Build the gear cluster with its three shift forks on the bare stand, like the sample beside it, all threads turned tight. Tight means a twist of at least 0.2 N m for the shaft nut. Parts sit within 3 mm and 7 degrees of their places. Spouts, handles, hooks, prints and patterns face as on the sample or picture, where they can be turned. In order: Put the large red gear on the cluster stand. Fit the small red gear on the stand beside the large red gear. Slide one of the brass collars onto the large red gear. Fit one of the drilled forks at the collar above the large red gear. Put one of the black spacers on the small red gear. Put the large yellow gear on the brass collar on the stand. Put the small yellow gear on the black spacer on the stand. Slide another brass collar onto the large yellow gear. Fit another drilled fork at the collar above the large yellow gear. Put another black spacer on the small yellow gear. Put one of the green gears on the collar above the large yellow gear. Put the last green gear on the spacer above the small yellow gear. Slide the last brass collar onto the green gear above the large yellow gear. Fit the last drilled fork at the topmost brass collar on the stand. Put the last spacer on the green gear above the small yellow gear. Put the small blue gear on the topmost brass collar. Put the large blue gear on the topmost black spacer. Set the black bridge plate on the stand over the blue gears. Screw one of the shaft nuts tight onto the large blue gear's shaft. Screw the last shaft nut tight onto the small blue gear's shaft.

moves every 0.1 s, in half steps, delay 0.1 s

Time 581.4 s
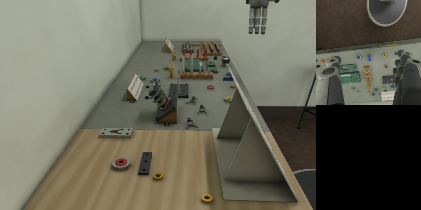C523 R629568668500600500474500403152t500408676i530590678m500590678r470590678e685446606

hold
Ri500503499r500503499
Ri500513494r500513494
Ri500520490r500520490
Ri500528483r500528483
Ri500522485r500522485
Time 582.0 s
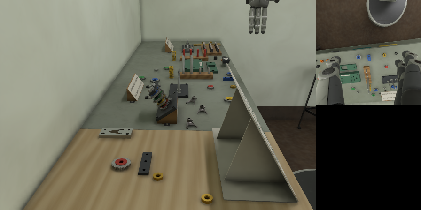C523 R629568668500600500474500403152t500408676i530610669m500590678r470610669e685446606

Ri500512491r500512491
Ri500506494r500506494
hold
Ri500503497r500503497
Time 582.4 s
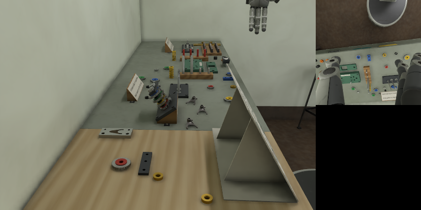C523 R629568668500600500474500403152t500407676i530621661m500590678r470621661e685446606

Ri500503497r500503497 B502500503
Ri500503497r500503497 B507500510
Ri500503497r500503497 B515500521
Ri500503497r500503497 B523501532
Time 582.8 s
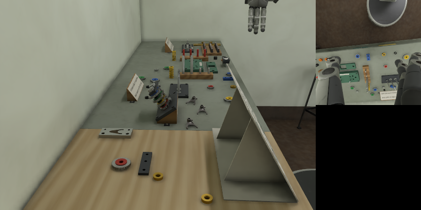C523 R624568666500600500477500403152t500407676i530619662m500590678r470619662e681446605

R495502498i500503497r500503497 B530501542
Ri500506494r500506494 B535502550
Ri500507494r500507494 B541502557
B546503563
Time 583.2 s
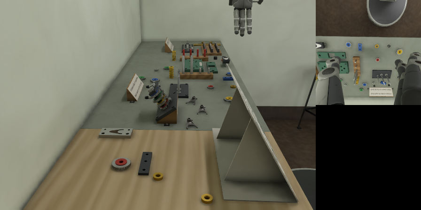C523 R596568651500600500492500400152t500407676i530619662m500590678r470619662e662446600

R497500499i500504497r500504497 B550503569
Ri500503497r500503497 B552504573
B554504576
B555504577
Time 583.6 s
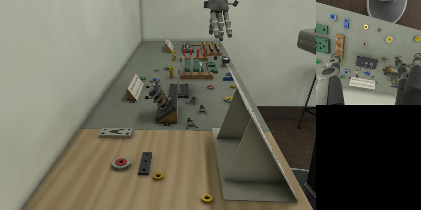C523 R560568623500600500515500401152t500407676i530624658m500590678r470624658e636446588

R499500498 B555504576
B554504575
B552504572
B549504568
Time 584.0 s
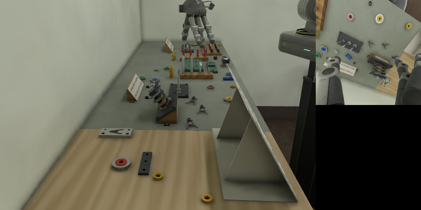C523 R530568585500600500537500407152t500407676i530625657m500590678r470625657e612446569

B545503561
B540503553
B533502546
R503498503 B527502538
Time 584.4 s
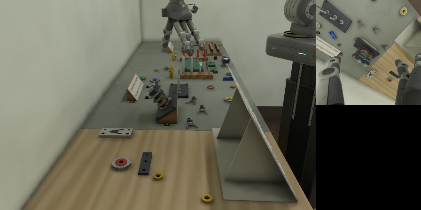C523 R513568553500600500553500415152t500407676i530625657m500590678r470625657e597446551

B521501528
B513501518
R500500504 B506501509
hold
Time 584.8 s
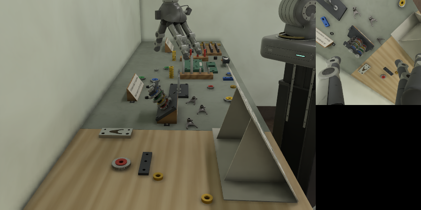C523 R509568542500600500558500418152t500407676i530625657m500590678r470625657e592446545

hold
hold
hold
hold
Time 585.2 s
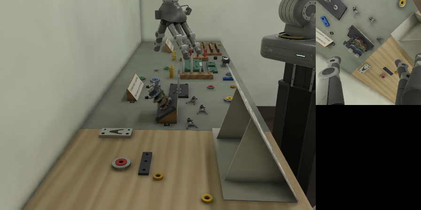C523 R509568542500600500558500418152t500407676i530625657m500590678r470625657e592446545

hold
hold
R494508490t500507500m500494500
R486518475500502500500t500512500m500488500
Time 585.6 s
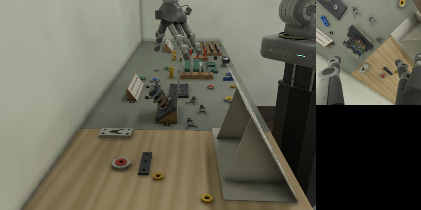C523 R509569541500600500558500418152t500409676i530625657m500589678r470625657e592446545

R476534456500504500500t500511500m500489500
R468544441499506503500t500510499m500490499
R463552433499506503500t500508499m500490499
R459554428499506503500t500507500m500489500
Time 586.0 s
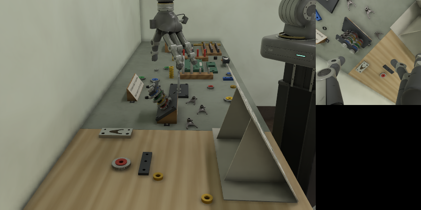C523 R502578529499600500555500416127t500423676i530625657m500573678r470625657e582452539

R460556425499506503500t500506500m500488500
R460556425499506503500t500507500m500488500
R461556427497506503500t500507500m500488500
R460556425497506503500t500508499m500488500
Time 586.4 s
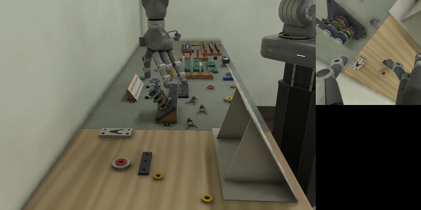C523 R493591513499600499550500414106t500430676i530625657m500559678r470625657e571462531

R458556426499506503500t500508499m500488500
R460556425500506504500t500509500m500488496
R461556427498508505500t500509500m500488490
R459556428497508503500t500510500m500487484
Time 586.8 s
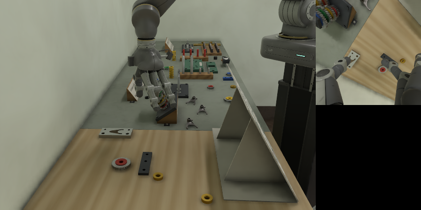C523 R484603496497600499545500411081t500439676i530625657m500543674r470625657e562475521

R457556429499506503500t500510500m500488486e468570452
R459556428499506503500t500510500m500490492e474574450
R460556425498506505500t500511493m500497497
R460556425498506505500t500512488m500497499
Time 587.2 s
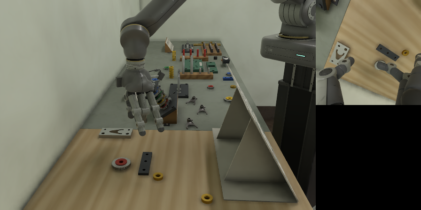C523 R475616480496600498541500409057t500451675i530625657m500531661r470625657e555492510

R457554429498506505500t500512484
R460554430499506503500t500512487
R466546440499506503500t500508495
R473536453t500500504i500497503m500492497r500497503
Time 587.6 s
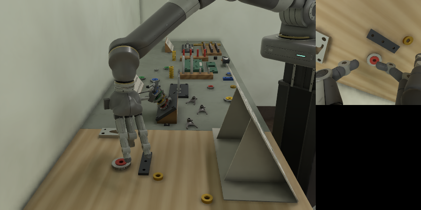C523 R467628465495600499536500407040t500466659i530625657m500530660r470625657e550513503

R481524467497502503500t500494505i500500501m500499500r500500501
R488514481t500499498
R493506492t500503495
Rt500504496
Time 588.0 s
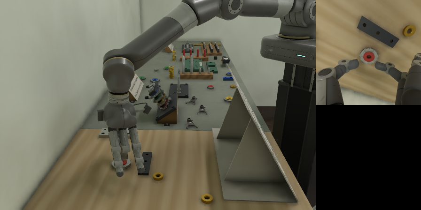C523 R464631460494600498535500406040t500465660i530624658m500528660r470624658e549522502

Rt500503498m500501500
R500498500t500503499
Rt500502500
hold
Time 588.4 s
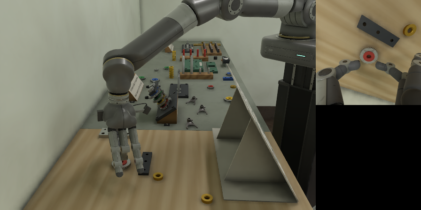C523 R464631460494600497535500406037t500468658i530623658m500529660r470623658e549522502

Rt500501500
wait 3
R498500501
hold
R498500501
hold
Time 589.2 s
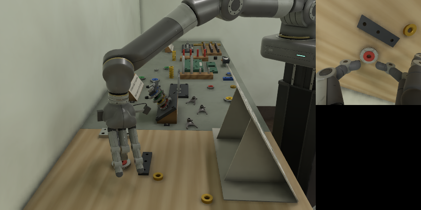C523 R464631460494600497535500406037t500468658i530623658m500529660r470623658e549523502

Rr500502498
R500498500
R502504499
R504516500
R506528500
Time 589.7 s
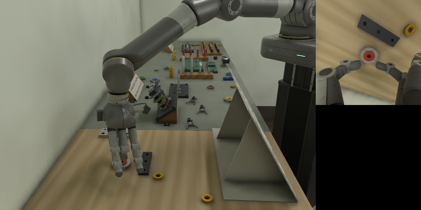C523 R464632460494600497535500406037t500469658i530623658m500529660r470623659e549523502

R506532498
R504528499
R500520500
R498508501
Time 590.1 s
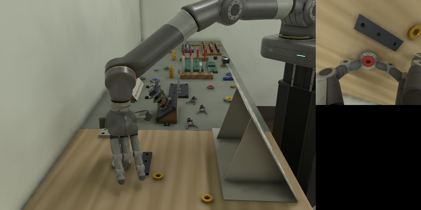C523 R465638460494600497535500406037t500469658i530623658m500529660r470623659e549527502

hold
hold
Rt500505500m500495500r500502498
R500502500
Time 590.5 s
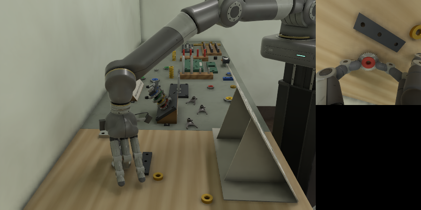C523 R465639460494600497535500406035t500469658i530623658m500528660r470623659e549527502

hold
Rt500503500m500500501
Rt500499499m500498499r500502498
Rt500502498i500499501m500494497r500499500
Rt500504498i500494505m500490496r500495504
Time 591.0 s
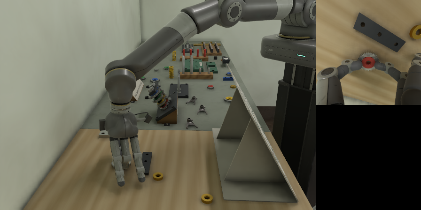C523 R465639460494600497535500406030t500472658i530623658m500525660r470621660e549528502

Rt500505498i500491508r500493506
Ri500491507m500490497r500494505
Rt500506498i500492506m500490496r500495503
Ri500494504r500495503
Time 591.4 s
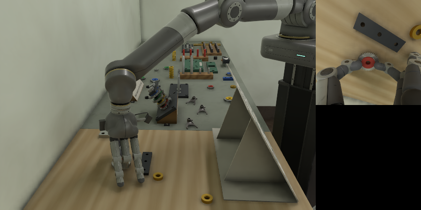C523 R465639460494600497535500406030t500472658i530611668m500525660r470611668e549528502

Ri500497502
hold
R500500500
R500498500
R501488502501502502500
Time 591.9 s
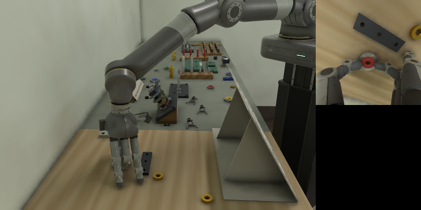C523 R465639460494600497535499406029t500472658i530607671m500525660r470603674e549527502

R501472504
R504454516500504500500
R512440536500512500500
R519436559500518500500
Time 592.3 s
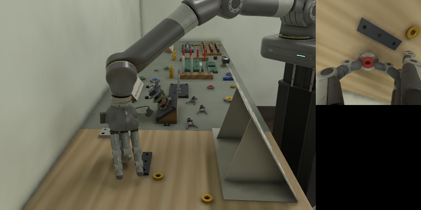C523 R466631464493600498530500405029t500472658i530606672m500524660r470603674e550515503

R526442578500524500500
R531452589502526499500
R531454591501528497500
R531454591501528497500e525426525
